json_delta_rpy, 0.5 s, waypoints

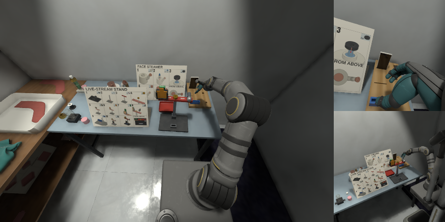R 650 -36 1002, 19 40 -90, 90 -43 -1, 44, tips 12 10 105, 20 68 105, 6 67 105. Base. Head 2 52. Camera 15 162 1543, 62 2 -78, 4 -100 0

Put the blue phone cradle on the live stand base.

{"arm": {"position": {"x": 31.2, "y": -20.9, "z": -122.7}, "rotation": {"roll": 0.4, "pitch": -0.6, "yaw": 25.2}, "thumb": {"thumb_x": 0.0, "thumb_y": 1.0, "thumb_z": 0.0}, "index": {"index_x": 0.0, "index_y": -1.0, "index_z": 0.0}, "middle": {"middle_x": 0.0, "middle_y": 0.1, "middle_z": 0.0}}, "base": {"forward": -0.2, "left": 0.0, "turn_left": 0.0}, "head": {"pan": -0.1, "tilt": -0.2}}
